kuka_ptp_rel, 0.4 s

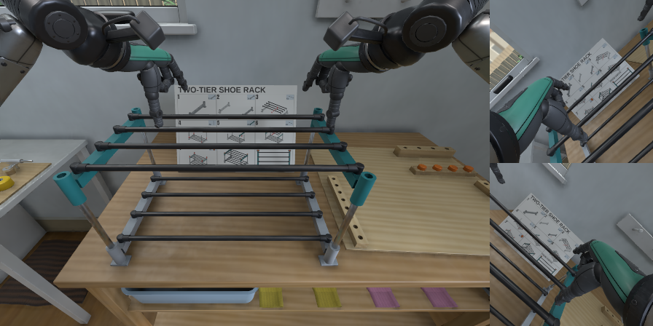R joints 86 49 -47 112 57 -79 37, 580 -147 318, 30 8 -95, 92 24 31, 71, tips 15 -12 123, 16 104 124, 6 43 74, -10 41 66, -21 39 60. L joints 79 44 -38 111 53 -85 33, 580 153 318, 30 -9 -95, -92 25 -31, 72, tips 15 12 123, 16 -105 124, 6 -43 74, -10 -40 66, -22 -39 59. Torso joints 207. Base. Head 0 27. Camera 167 3 469, 80 0 -60, 0 -100 0

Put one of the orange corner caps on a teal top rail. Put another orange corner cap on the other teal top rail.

R: PTP_REL {A1 0.14, A2 -0.28, A3 -0.15, A4 -0.12, A5 -0.16, A6 -0.14, A7 0.07}
L: PTP_REL {A1 -0.16, A2 0.19, A3 0.14, A4 -0.04, A5 0.14, A6 0.18, A7 -0.13}
L: GRIP(71.8)
SET_base({forward 1.1, left -41.5, turn_left -0.01})
